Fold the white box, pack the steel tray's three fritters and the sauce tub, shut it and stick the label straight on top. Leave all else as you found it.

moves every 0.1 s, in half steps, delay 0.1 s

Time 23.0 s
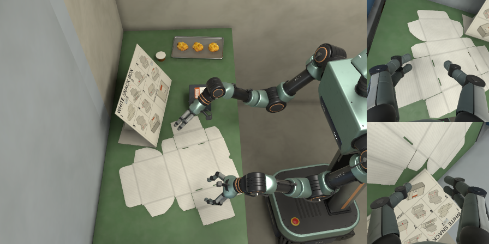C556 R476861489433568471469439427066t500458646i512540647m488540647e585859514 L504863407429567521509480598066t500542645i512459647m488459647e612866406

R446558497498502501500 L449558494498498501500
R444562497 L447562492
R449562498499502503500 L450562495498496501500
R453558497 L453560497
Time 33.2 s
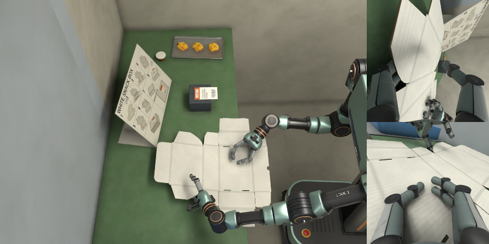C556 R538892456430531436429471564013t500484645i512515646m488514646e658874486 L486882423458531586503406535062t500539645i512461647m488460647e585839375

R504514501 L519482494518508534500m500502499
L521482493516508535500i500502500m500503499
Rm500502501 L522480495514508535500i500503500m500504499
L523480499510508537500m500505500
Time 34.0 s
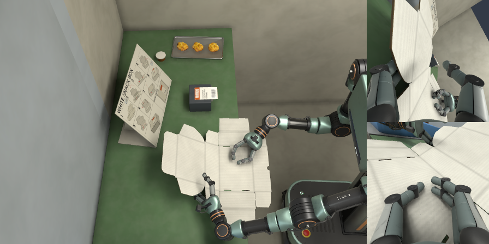C556 R538892456430531436429471564013t500484645i512515646m488514646e658874486 L495873422464496593554418517062t500539646i512460647m488460647e589843371

L528478508485516530500i500505500
L526480502481520525500m500505500
L523484494478522524500
L524486490480524523500
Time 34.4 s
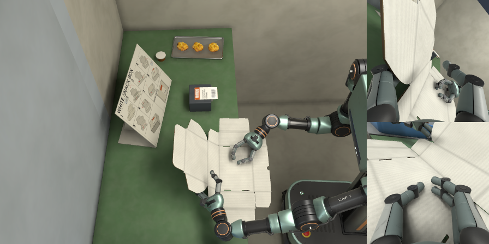C556 R538892456430531436429471564013t500484645i512515646m488515646e658874486 L501869422477501597572433518060t500539646i512463647m488462646e591846370

L526488489485524526500
Rm500504502 L528490491488522527500
L528492491491522530500i500502500
L531494492492520532500i500501500
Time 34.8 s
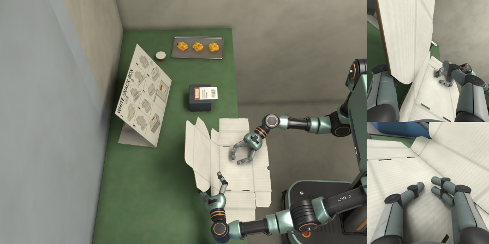C556 R538892456430531436429471564013t500484645i512515646m488514646e658874486 L507866421492508599586451511059t500539646i512464647m488462647e589842369

L533496491492520532500i500501499m500503500
L536498494490518533500i500501499
L534498495490514533500i500500499
L537500496489510535500
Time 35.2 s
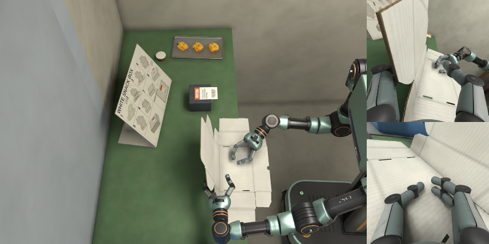C556 R538892456430531436429471564013t500484645i512515646m488514647e658874486 L514865419503514599596474501060t500539646i512463646m488462647e590844367

Rm500505501 L539502498489508535500
L540506499489506535500i500501500
L539508498489504537500
L539512498489502537500
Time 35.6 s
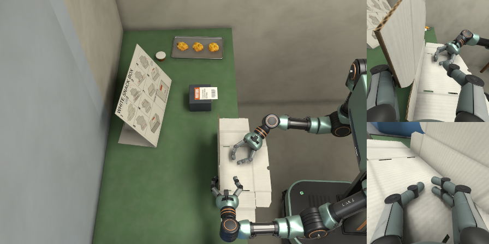C556 R538892456430531436429471564013t500484645i512515646m488515646e658874486 L521866419503523597600497497060t500539646i512462646m488462647e599853365

Rm500505502 L540514499491500537500
L540518499496500537500i500501501
L540520499498500539500m500503499
L537524498500500538500
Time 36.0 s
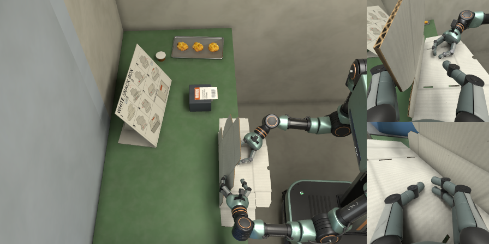C556 R538892456430531436429471564014t500484645i512515646m488515646e658874486 L531869418495529596596528496060t500539646i512462647m488462647e610861362

L535526499500500538500
L532530500500498538500
Rm500504503 L532532500498498539500
L534534499496498537500i500500499
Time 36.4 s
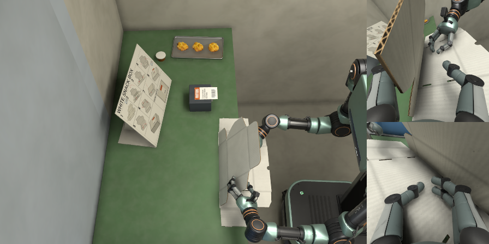C556 R538892456430531436429471564014t500484645i512515646m488515646e658874486 L538874418486527595584554497060t500539646i512462647m488462646e623867359

L535536499493498536500
L525526498495500523500
Rm500505502 Li500499500
hold
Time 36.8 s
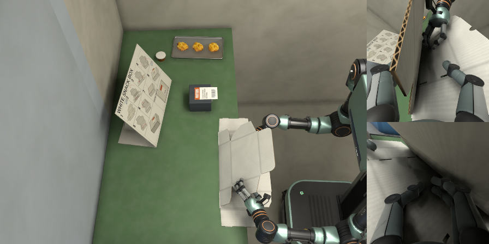C556 R538892456430531436429471564014t500484645i512515646m488515647e658874486 L543880417480527594571570495060t500539646i512463646m488462646e634870357

hold
Rm500505501 Lm500503500
hold
L499504503
L497506503
hold
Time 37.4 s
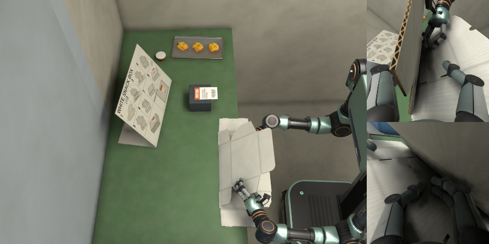C556 R538892456430531436429471564014t500484645i512515646m488515647e658874486 L543880418480527594571570495060t500539646i512462646m488462646e633870357

hold
Rm500504501
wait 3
L492496501502500493500
Rm500503502 L480484502503500478500
L472476503506502466500
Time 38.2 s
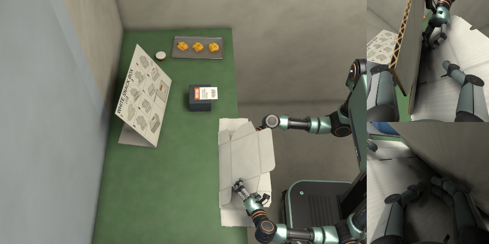C556 R538892456430531436429471564014t500484645i512515646m488516646e658874486 L543880418481526595573569496060t500539646i512462646m488462646e632869357

L467472502506504460500
L465472503506502460500
L463476504504500463500m500501501
L463480502504500463500
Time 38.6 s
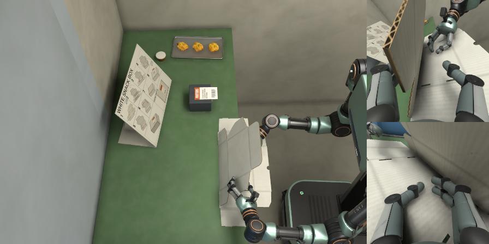C556 R538892456430531436429471564014t500484645i512515646m488515647e658874486 L537874418489527596587550496060t500539646i512462646m488463646e621866359

L461480502506500462500
L461482502506498462500m500501500
Rm500502501 L460486501506496462500
L460488499508494461500
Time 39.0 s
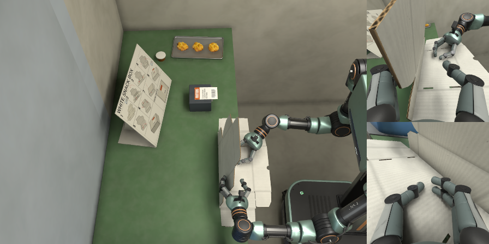C556 R538892456430531436429471564014t500484645i512515646m488516647e658874486 L528869418496524597598521498060t500539646i512462646m488463647e609860362

L459492497508494461500m500500499
L459494497509494463500
L459496497507492464500
Rm500501500 L459500497507488464500m500499500
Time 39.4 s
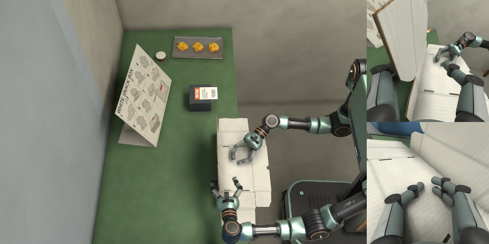C556 R538892456430531436429471564014t500484645i512515646m488516647e658874486 L520867418499519598600493502060t500539646i512462646m488463647e599853364

L460502494507486464500
L460506494505486465500
L460508494505486465500
R503506501501498496500 L460510494503484465500
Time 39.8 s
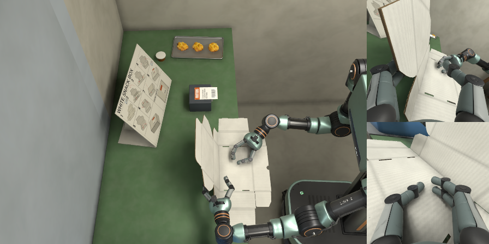C556 R538892456430531436429471564014t500484645i512515646m488516647e658874486 L511867417495514599594466510060t500539646i512462646m488462647e592846365

R503492501503492497500 L462512494499482466500
R500482500508484499500 L470522491492484469500
R495480497511474503500m500499500 L490536482480488477500
R494488496516468503500 L513548475472492490500t500499500i500501500m500501500
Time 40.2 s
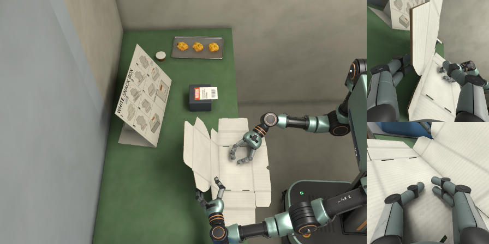C556 R538890456434533433425470559014t500484645i512515646m488517647e656874488 L503870415487517598581444520060t500539646i512462646m488462647e587839366

R494494494516466503500 L532560470466498499500t500493499i500505499m500505499
R493496492516466503500m500499500 L541562470464504506500t500498500i500502500m500503500
R491498492516466503500 L544556473465506508500t500494499i500505500m500505500
R491498492518466504500 L535544480473504507500t500485497i500512499m500512498
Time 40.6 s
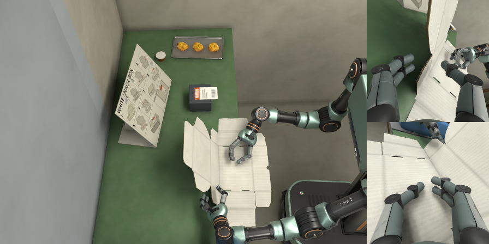C556 R536889454450540423414463536014t500484645i512515646m488516647e644872492 L507881409486539591578448535053t500535645i512465646m488465646e594848363

R491500492518468503500 L520522489487502504500t500498500i500501500m500502500
R491498492516468503500 Lt500504502i500498501m500498501
R491500492516466503500 Lt500507502m500495501
R493500492516466503500
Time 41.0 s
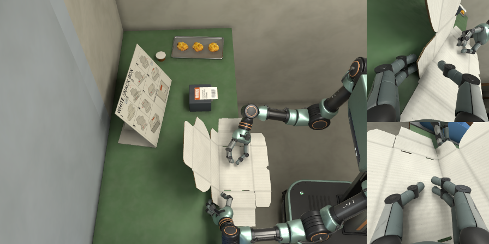C556 R535888452469549419410457509014t500484645i512515646m488515647e632868494 L512887406486550585581456540045t500531645i512469646m488470646e600853362

R492498490516466503500
R492500490516466503500
R493500492518466503500
R494502494518468503500
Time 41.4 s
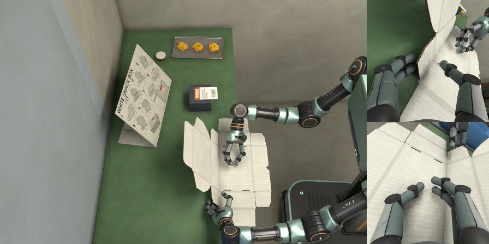C556 R533888450488558419412456481014t500484645i512515646m488515647e619862493 L512887406486550585581456539050t500533646i512467647m488467646e599853362

R493502492516468503500
R493508492514470504500
R496516495511476503500 L502502499
R501524497509484501500
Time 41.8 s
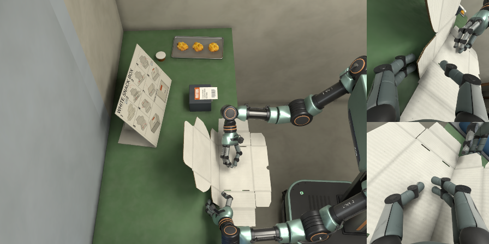C556 R532889449505567426421458456014t500484645i512515646m488515647e608853491 L512887406486550585581456539050t500534646i512467647m488467646e599853362

R506528498
R506530498
R504528499t500495503
R499526498t500492504
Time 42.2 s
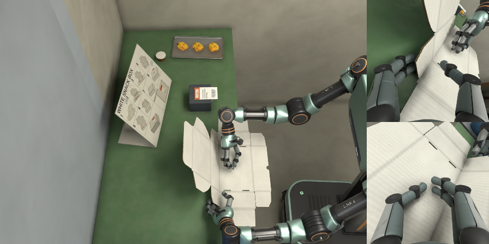C556 R532891448510569429425459449008t500489643i512515646m488515647e606850490 L512887406486550585581456539050t500534646i512467647m488467646e599853362

Rt500489505
Rt500487506
Rt500485506 L497502505497500503500
Rt500483507 L497504511492502509500
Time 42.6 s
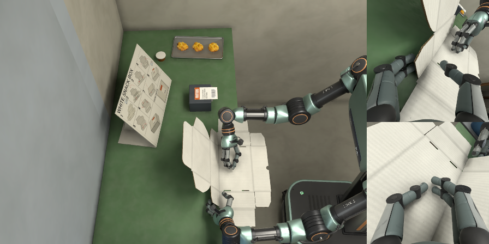C556 R533892448510569429425459449006t500492642i512515646m488515647e605850490 L513887406486550585581456539050t500534646i512467647m488467646e599853362

Rt500482507 L506500513489504510500
Rt500481507 L523492507490506508500
Rt500480507 L539488502492508507500t500498500i500502500m500501500
Rt500479507 L549492501492510507500t500492498i500506499m500506499
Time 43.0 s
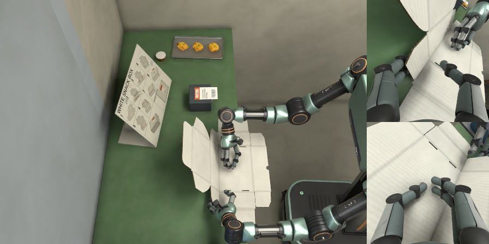C556 R532892448510569429425458449008t500490643i512515646m488515647e605850490 L516886408485555582585464540050t500533646i512467647m488467646e603856363

Rt500478507 L549496503490512509500t500485496i500512497m500511498
Rt500477507 L540498508488514515500t500479493i500518495m500517496
Rt500476507 L530496513485514518500t500485495i500514496m500513497
L522490522485514518500t500491497i500511497m500508498
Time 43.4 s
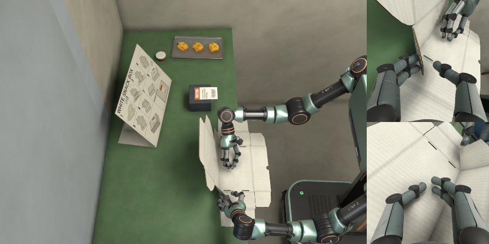C556 R532891448510569429425458449009t500488644i512515646m488515647e605850490 L525884409486561578591476535020t500515641i512478644m488480644e611861361

Rt500475506 L517488532485512518500t500499500i500505499m500502500
Rt500475506 L513488544484510520500t500504502i500501500m500496501
Rt500475506 L507490553485506518500t500508503i500497501m500493502
Rt500475506 L499492559486502515500t500498501i500505500m500503500
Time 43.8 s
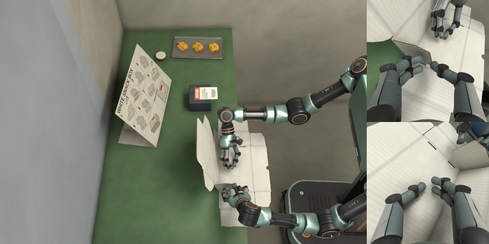C556 R532891448510569429425458449010t500487644i512515646m488515647e605850490 L529882416483568572595493529016t500514641i512481644m488482644e614864367

L490500564487498513500t500494500i500507500m500506500
Rt500474506 L480510561489494510500t500493499i500508499m500507499
L470518556490492509500t500509504i500495503m500496503
L466526549492490509500i500492504
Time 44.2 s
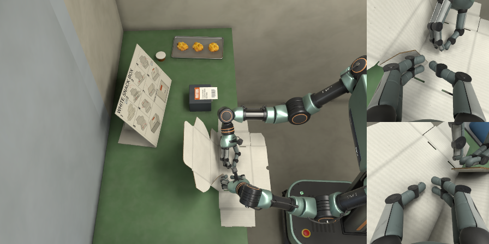C556 R532891448510569428425458449011t500487644i512515646m488515647e605850490 L526882429475572565595504532007t500511641i512487644m488486644e615865382

L470526537494492506500i500491503
L483516518i500494502
Rt500474505 L493506504499498503500
Li500500499
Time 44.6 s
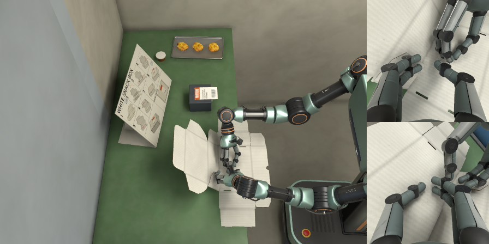C556 R532891448510569428425458449011t500487644i512515646m488515647e605850490 L521885435469573561593509536025t500521645i512478647m488480647e615864391

Li500501499
Rt500474506
Li500501500m500499500
Rt500474506 L510496499503500501500
L535478497508498506500
